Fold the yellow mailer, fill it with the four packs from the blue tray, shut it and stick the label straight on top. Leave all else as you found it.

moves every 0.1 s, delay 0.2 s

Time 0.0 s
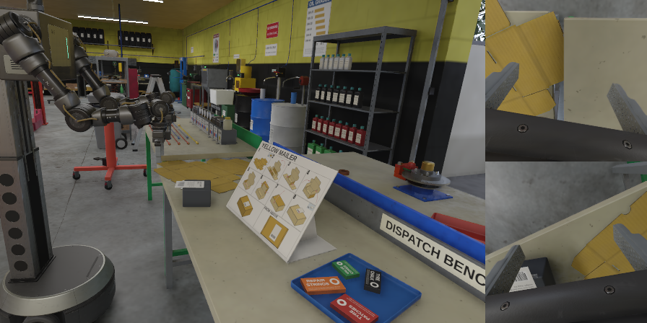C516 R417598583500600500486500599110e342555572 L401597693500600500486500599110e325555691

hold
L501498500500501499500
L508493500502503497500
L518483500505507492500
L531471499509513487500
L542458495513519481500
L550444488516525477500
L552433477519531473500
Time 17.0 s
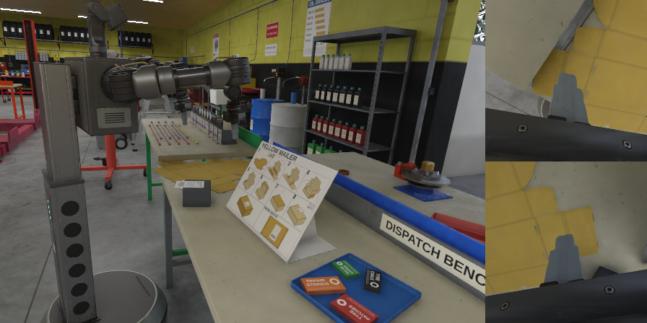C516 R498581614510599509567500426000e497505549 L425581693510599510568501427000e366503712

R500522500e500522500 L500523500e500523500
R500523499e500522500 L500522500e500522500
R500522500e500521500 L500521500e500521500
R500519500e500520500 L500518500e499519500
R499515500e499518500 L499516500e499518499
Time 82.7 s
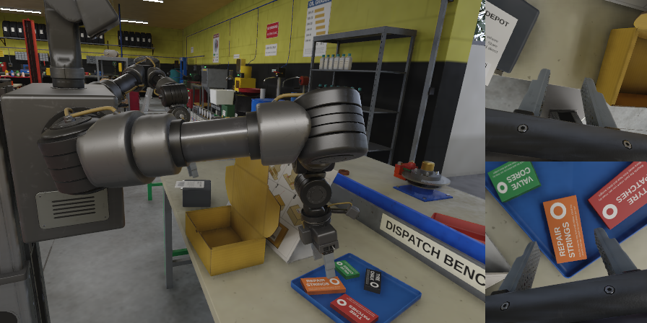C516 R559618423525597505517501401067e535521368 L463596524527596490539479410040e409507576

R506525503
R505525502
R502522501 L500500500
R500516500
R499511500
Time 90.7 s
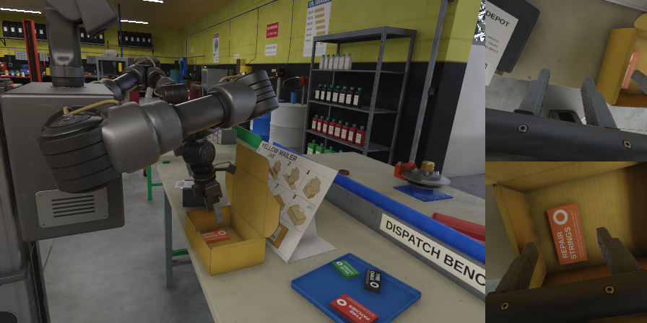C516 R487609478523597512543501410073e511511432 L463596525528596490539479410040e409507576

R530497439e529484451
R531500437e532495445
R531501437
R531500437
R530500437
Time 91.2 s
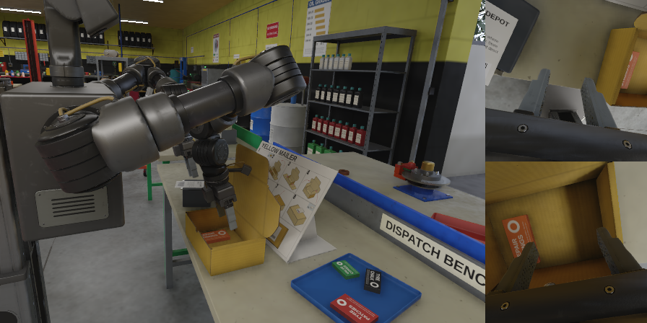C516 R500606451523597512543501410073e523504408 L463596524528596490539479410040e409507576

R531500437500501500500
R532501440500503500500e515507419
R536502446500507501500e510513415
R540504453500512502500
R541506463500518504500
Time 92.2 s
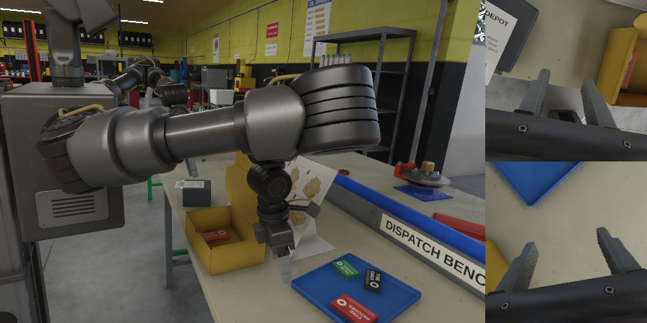C516 R533610406519598506509504401073e530515348 L463596524528596490539479410040e409507576

R549510499502536507500e504507510
R549510500502537506500
R549511499501537507500
R548511499501537507500
R543509500501533506500
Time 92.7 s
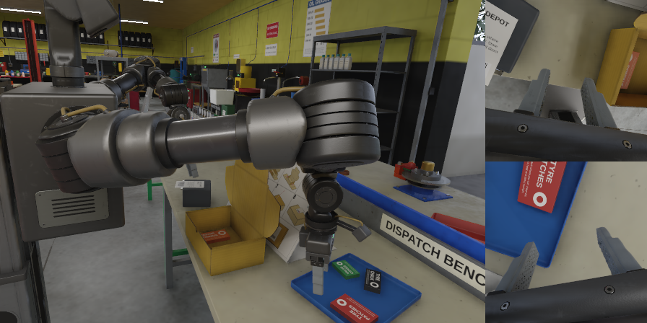C516 R556614404509600500452505412073e533520352 L463596524528596490539479410040e409507576

R533507501501526504500
R520503500501515502500
R509501499
hold
hold
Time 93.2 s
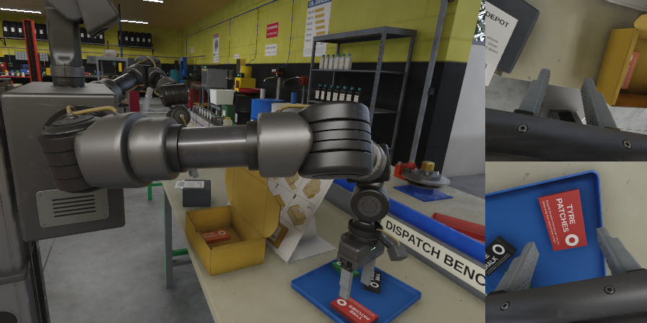C516 R573618403500600500420500440073e535525360 L463597525527596490539479410040e409507576

R499500500500500500500
R500503500500500500496
R500509500
R500516499
R501523499
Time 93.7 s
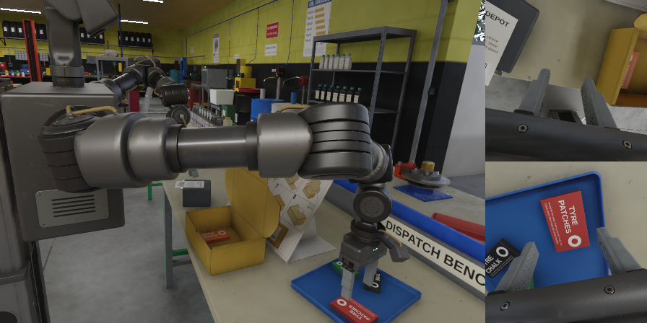C516 R573619403501600501420501440069e535526360 L463596524527596490539479410040e409507576

R501525499
R500524500
R500519500
R500514500
R500510500
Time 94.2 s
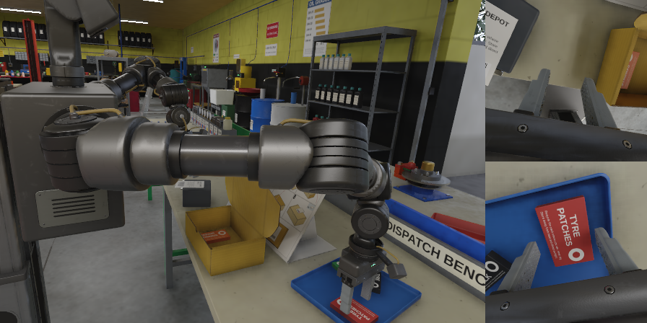C516 R573629403500600500420501440069e536533362 L463596524527596490539479410040e409507576

hold
R500501500
hold
hold
R500500500500500500497
hold
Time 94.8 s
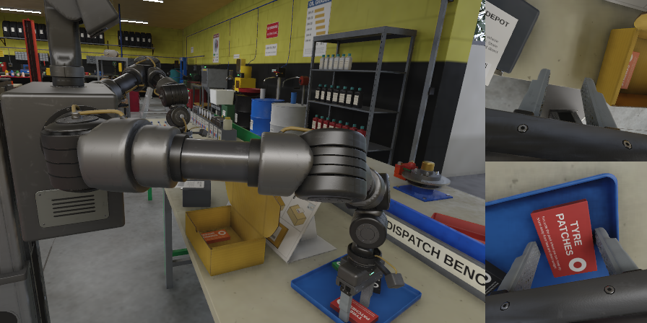C516 R573632403501600500420501440069e536534362 L463596524527596490539479410040e409507576

R500500500500500500497
hold
R499500500500500500497
hold
R500500500500500500497
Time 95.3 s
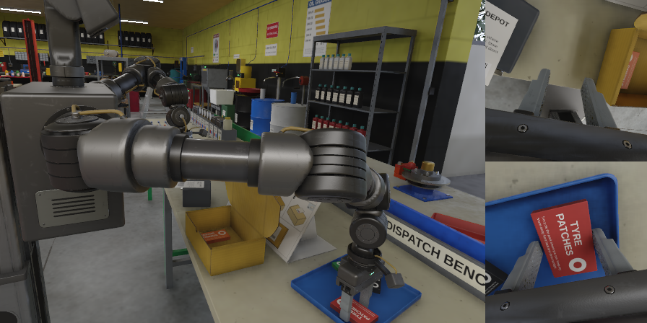C516 R573632403501600500420501440060e536534362 L463596524527596490539479410040e409507576

hold
R500500500500500500497
hold
R500499500
R500491500e500490499
R500480500
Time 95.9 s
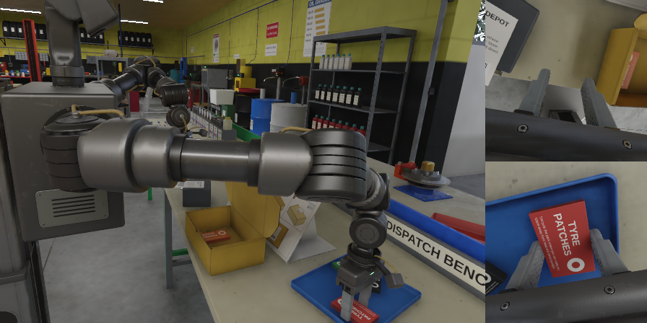C516 R573632403501600500420501440056e536534362 L463596524527596490539479410040e409507576

R495468501
R487462500500501500500
R470463501500503500500
R453470501500505500500
R439476500500506500500
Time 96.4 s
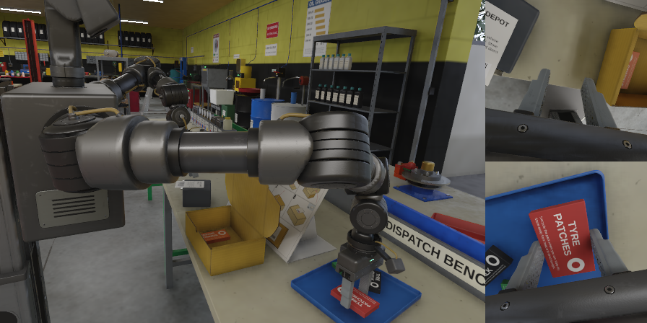C516 R570620403501600501419501441056e534525357 L463596525527596490539479410040e409507576

R433479500500507501500e493485478
R432481503500507501500e494480489
R433483507500507501500e495476501
R436485513500506501500
R440487520499505501500
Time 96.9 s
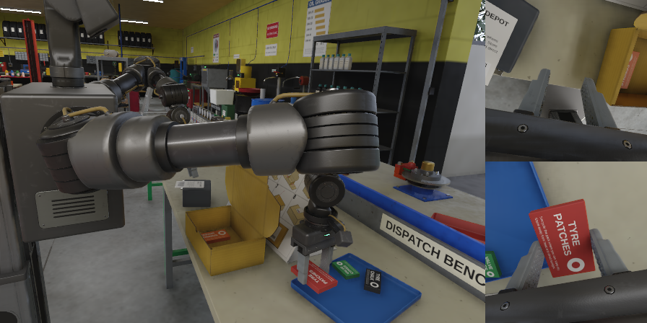C516 R541609405502600501414502450056e531516349 L463596524527596490539479410040e409507576

R447490531499504501500
R452493540500503501500
R457496550500502501500e501491566
R461498557e497492572
R464500561e492495575
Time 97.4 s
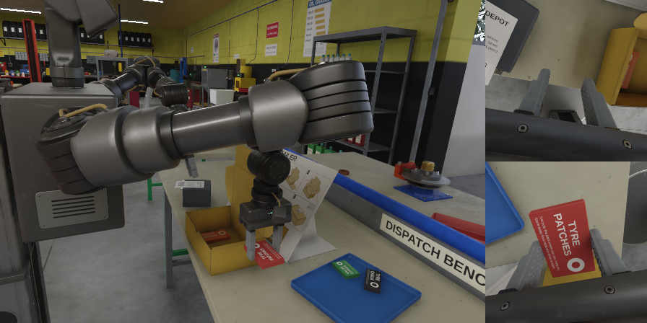C516 R515604418502600500410502456056e533511369 L463596524527596490539480410040e409507576

R465501562e487499573
R469504557
R473510550
R482523534
R490535519
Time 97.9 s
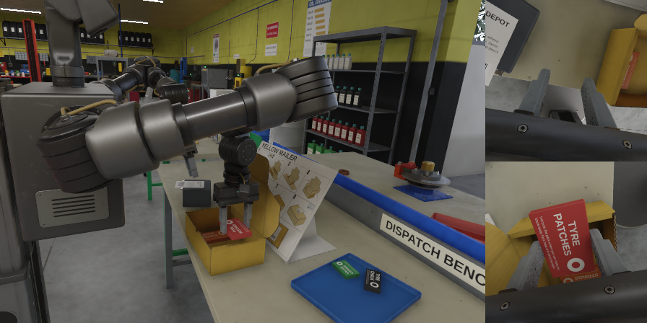C516 R500605447501600499410501457056e528511403 L463596525528596490539479410040e409507576

R497545506
R500548501e502536510
R500544499
R500535499e502531503
R500524500e502526500
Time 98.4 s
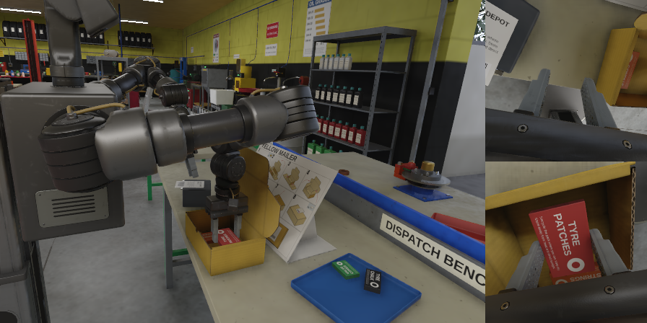C516 R496623454501600500410501457056e527527412 L463596524527596490539480410040e409507576

R500515500
R500507500
R500502500
R500500500
hold
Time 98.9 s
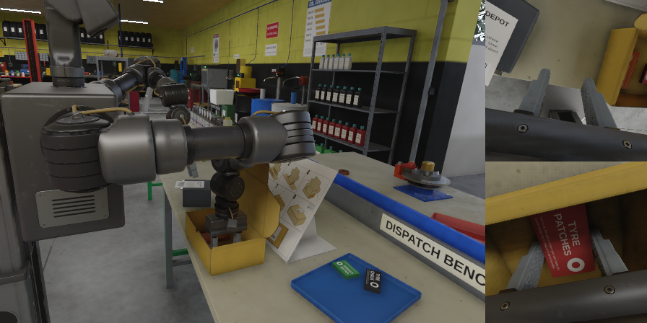C516 R496633454501600500410501457056e528534412 L463596524527596490539479410040e409507576

hold
R500500499500500500514
hold
hold
hold
R500495500
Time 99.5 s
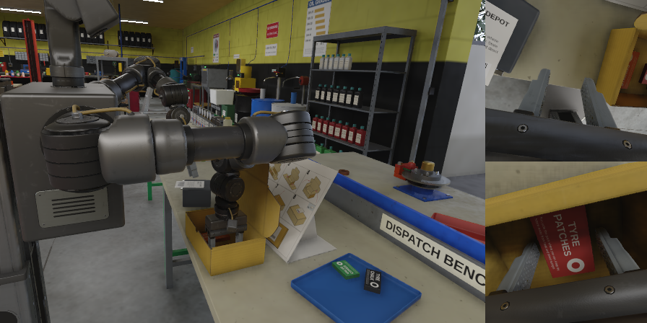C516 R496633454501600500410501457070e528534412 L463596524527596490539479410040e409507576

R500484501
R500470501
R500457500
R501450497
R504451492
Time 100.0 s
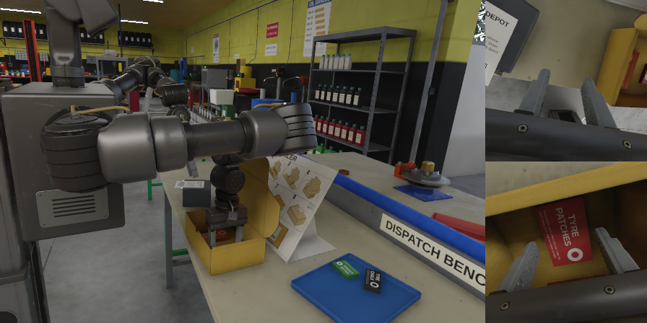C516 R496623454501600500410501457070e528527411 L463597525527596490539479410040e409507576

R510461481
R520475464e512477455
R527488449e515487442
R532497439e516495431
R534500437500499500500e512500427
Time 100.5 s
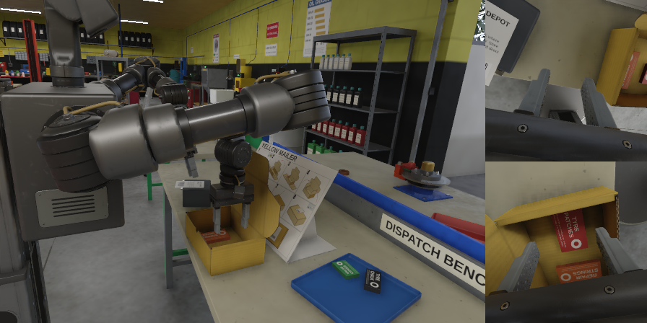C516 R502607442501600500410501457070e531513394 L463597525528596490539479410040e409507576

R535501441500497500500
R537501448499493499500
R539502459499487498500
R541503470500481497500
R540504483500477496500
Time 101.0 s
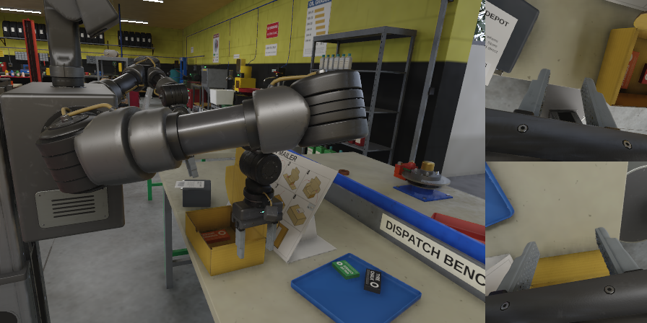C516 R519607415502600500414502449070e533515361 L463596524528596490539479410040e409507576

R538504492500475496500
R537505500500472495500e499501495
R539505506500468495500
R540505511500464494500
R541506514500463494500
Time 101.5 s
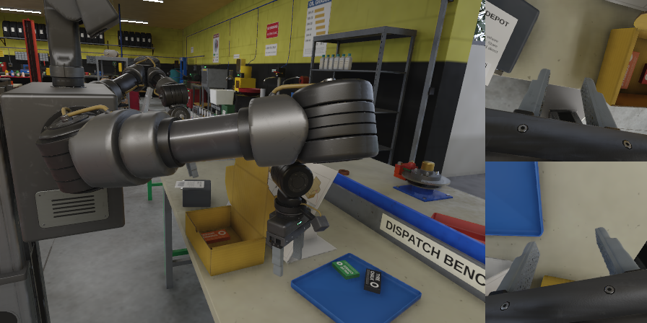C516 R538609411507600503444506417070e532517353 L463596524528596490539479410040e409507576

R543506515500461494500
R543506516501461494500
R542506516501461494500e502502510
R542507516501461494500
R543506516500461493500
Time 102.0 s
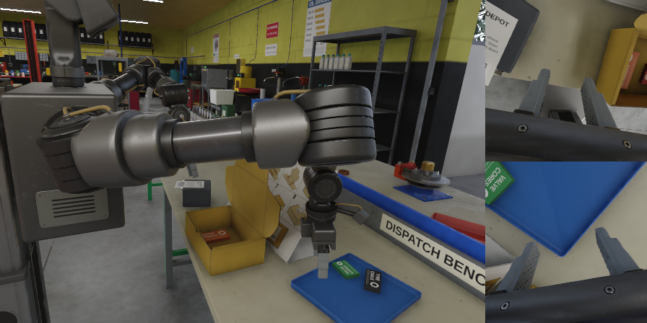C516 R558612417512599510504509400070e533519357 L463596524527596490539479410040e409507576

R542506516501461494500
R543506516501461494500
R543506516501461494500
R542506516500461493500e503515530
R539506515500464494500e502518531
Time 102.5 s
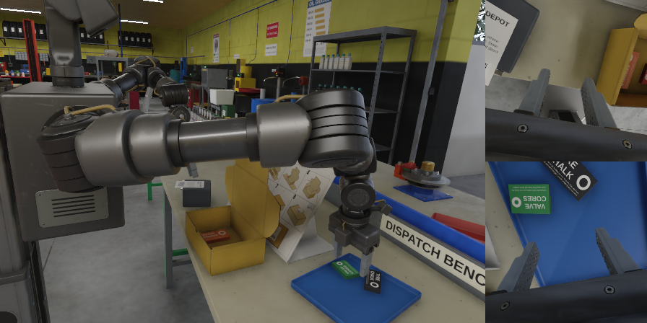C516 R579615424513597519564506424070e535522366 L463596524528596490539480410040e409507576

R533506513501469495500e501519530
R524504509501478496500
R512501505500488498500
R503500501500496499500
hold
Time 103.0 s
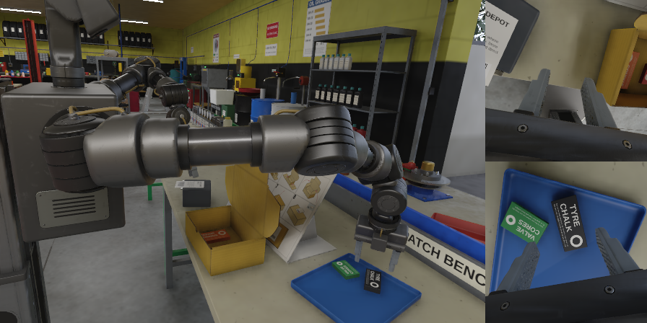C516 R593617429510597524591501459070e536529379 L463596525527596490539479410040e409507576

hold
R501507500500500500481
R502515501
R502523501
R502526501
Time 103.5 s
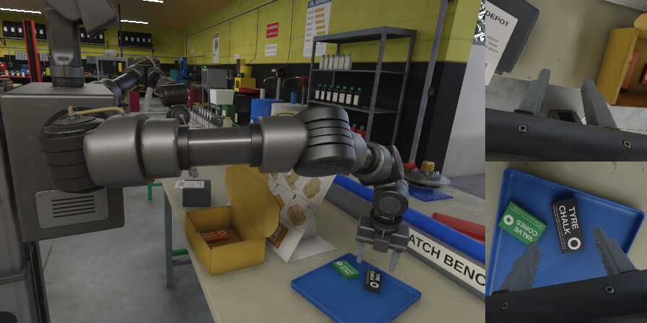C516 R594620429510597524592501460051e536530380 L463596524528596490539479410040e409507576

R501524500
R501521500
R500516499
R500511500e500513502
hold
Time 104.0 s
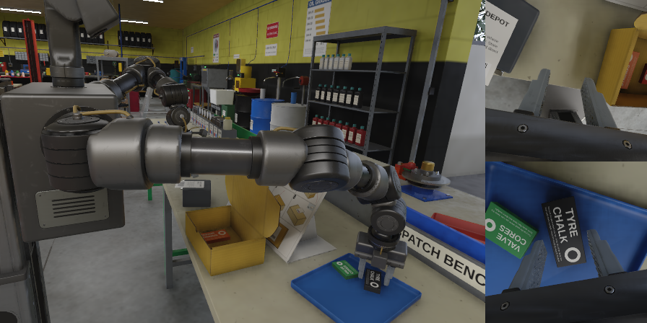C516 R594630429510597524591501460051e536538383 L463596524527596490539479410040e409507576

R500502500
hold
hold
R500500500500500500497
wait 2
R499500500500500500497
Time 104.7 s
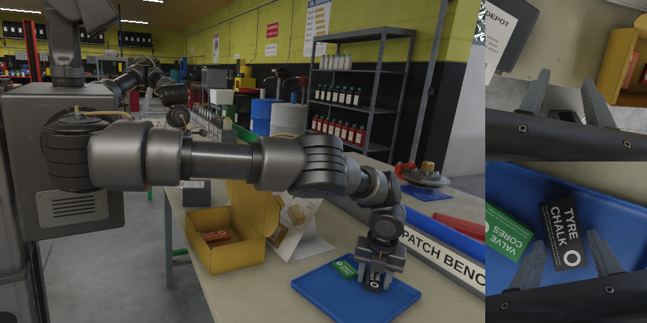C516 R594632429510597524591501460051e536541383 L463596524527596490539479410040e409507576

hold
R500499500500500500497
hold
R500500500500500500497
R500500500
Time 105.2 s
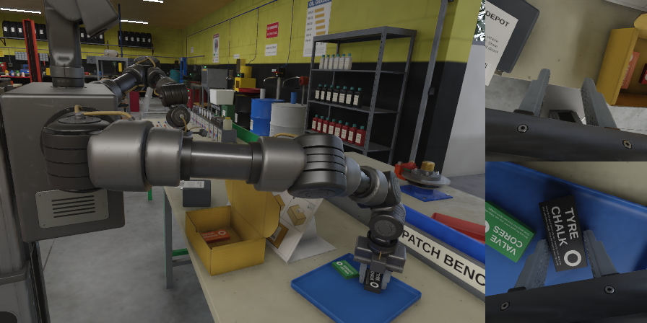C516 R594632429510597524591501460042e536541383 L463596524527596490539479410040e409507576

R500500500500500500497
hold
hold
R500494500
R500484500
R496472499500501500500
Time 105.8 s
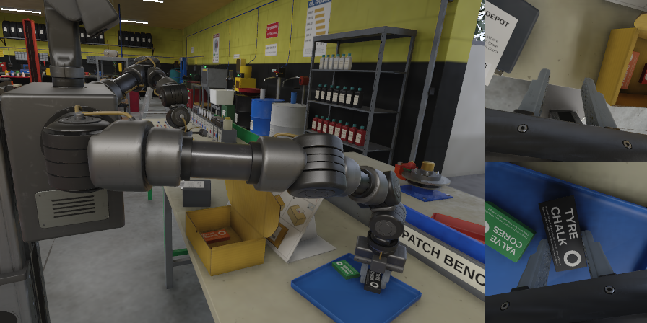C516 R594632429510597524592501460038e536540383 L463596524527596490539479410040e409507576

R489464497500503500500
R475466491500507500500
R458472485500511500500
R443480479500515500500
R436483476500517500500
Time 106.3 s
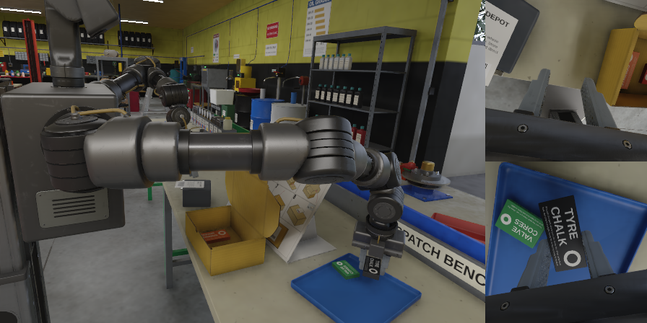C516 R588619427511597523589500454038e536528369 L463597525527596490539479410040e409507576

R432485475500519501500
R431486476500519501500
R432488477500519501500
R432488476500519501500
R434488479500518501500
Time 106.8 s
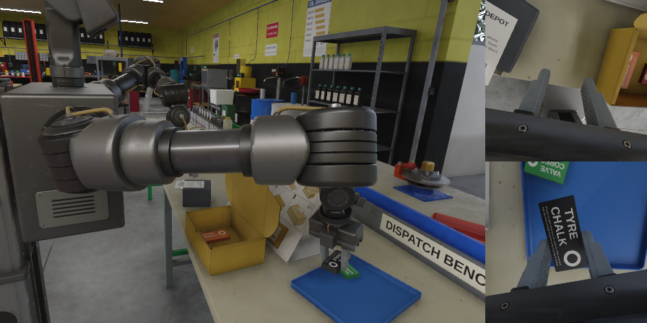C516 R557611417518596519572500431038e532524346 L463596524527596490539479410040e409507576

R435489486500517501500e499482509
R438490497500515501500e502473531
R443492509499512501500e503464553
R449494523499509501500e502466573
R454497536499506501500e498473586
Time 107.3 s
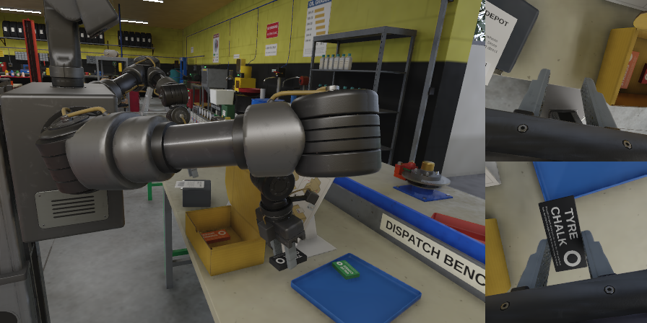C516 R527605412523596515550501414038e531514353 L463596524527596490539480410040e409507576

R457499549499504501500e493482594
R460500557e485488593
R462500563e478492588
R464500564e473495578
R464500564e470498570
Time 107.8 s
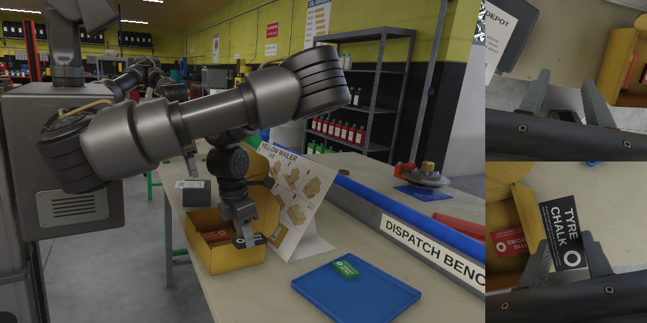C516 R506604433524596511543500410038e528505396 L463596524527596490539480410040e409507576

R464499564e467500564
R464500563e466503558
R465502562e464505553
R470509553
R478520539
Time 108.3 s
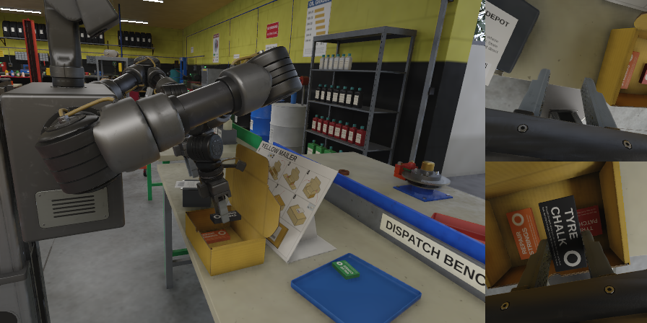C516 R490604464523597511543500410038e512505428 L463596524527596490539480410040e409507576

R488533522
R496544509
R500545502
R501539499e504537505
R500529499
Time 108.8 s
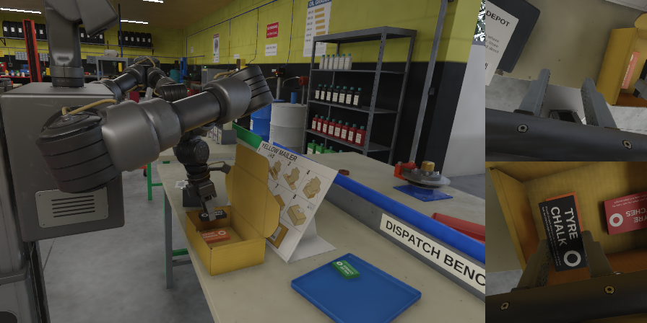C516 R482618479523597511543500410038e506520440 L463596525528596490539479410040e409507576

R500519499
R500510500
hold
hold
hold
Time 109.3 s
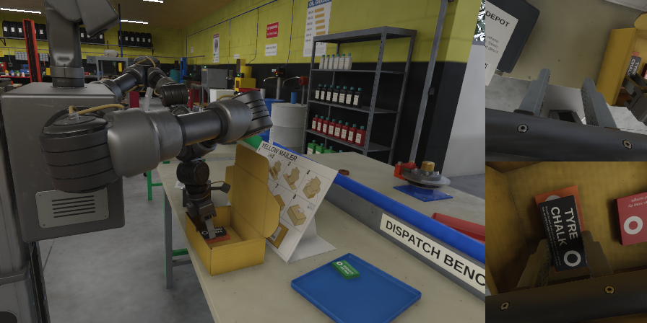C516 R482629478523597511543500410038e507528441 L463596524527596490539479410040e409507576

hold
hold
R500500499
hold
R500499499
R500499499
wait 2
R500500500500500500524
hold
